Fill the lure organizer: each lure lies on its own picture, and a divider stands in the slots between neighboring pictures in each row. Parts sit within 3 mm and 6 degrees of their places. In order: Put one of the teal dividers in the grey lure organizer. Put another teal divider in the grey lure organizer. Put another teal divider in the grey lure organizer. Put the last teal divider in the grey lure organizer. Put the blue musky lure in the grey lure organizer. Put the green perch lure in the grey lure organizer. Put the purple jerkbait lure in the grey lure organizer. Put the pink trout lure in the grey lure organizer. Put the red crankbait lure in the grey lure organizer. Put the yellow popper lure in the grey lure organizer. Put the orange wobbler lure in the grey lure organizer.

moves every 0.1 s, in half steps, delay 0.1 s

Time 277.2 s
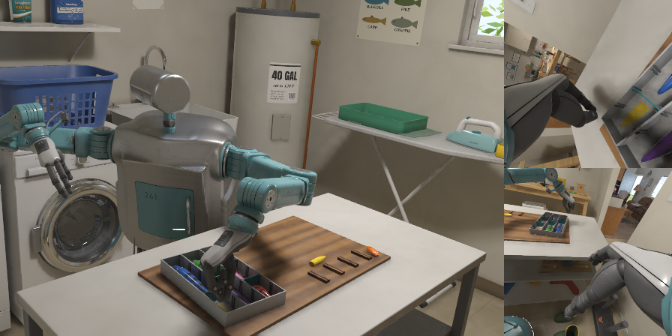C517 R383626595545588512526500403096t515488623i521606624m504606625e312615662 L494643492517596479578500562000t515462624i518451625m506456568e538611577

hold
L500500500
hold
hold
R500496500 L500494500
R501484502e504500495 L501480502e494506500
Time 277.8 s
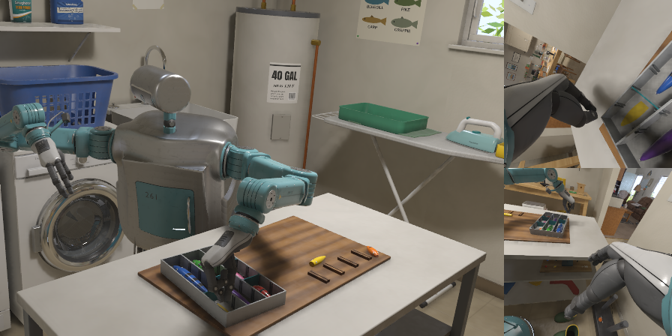C517 R383626594545588512526500403096t515488623i521606624m504606625e312615662 L494644491517596479578500562000t515462624i518451625m506456568e537611577

R501466504e506494491 L501462504e485502500
R501452504498500499500e509486488 L501450502498500499500e479492502
R499450502e512482487 L501450502e475482501
R500452500e511476489 L500452500500500500500e472474503
R500458500e510472492 L500458500e474470503
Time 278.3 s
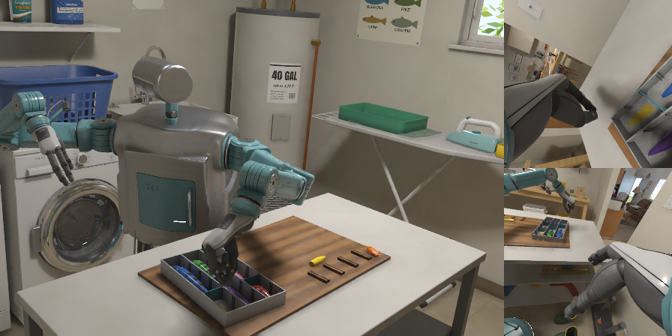C517 R383614595545588512526499403096t515488623i521606624m504606625e314611659 L494631492517596478579500562000t515462624i518451625m506456568e532608577

R500462500e510474494 L500464500e476470504
R501464498e512476493 L499466498e474470505
R501460498e513476491 L499464498e470466504
R499468498e512478495 L499470498e469468506
R499484496502500501500e511488497 L499486498502500499500e472480505
